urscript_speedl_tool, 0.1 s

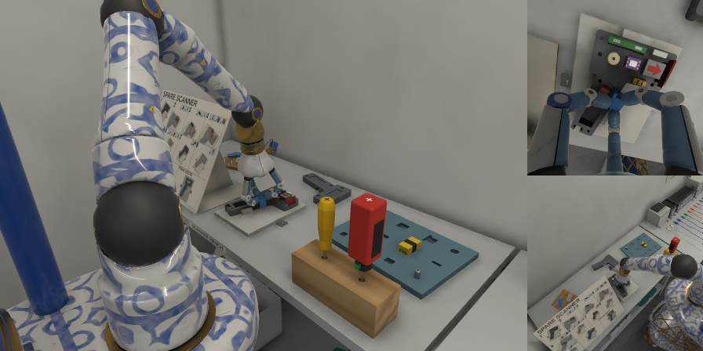R -31 464 864, 7 99 12, 45 7 -89, 19, tips 0 -16 131, 17 8 133, -16 7 133. Base. Camera 1303, -2 42 91, 100 5 0

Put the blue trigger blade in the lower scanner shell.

speedl(in_tool([0.000, 0.000, 0.000, 0.00, 0.00, 0.00]), a=5)
rq_move(222)
set_thumb([0.000, -0.020, -0.002])
set_index([0.030, -0.001, 0.010])
set_middle([-0.030, -0.001, 0.010])
set_base([0.000, 0.000, 0.00])
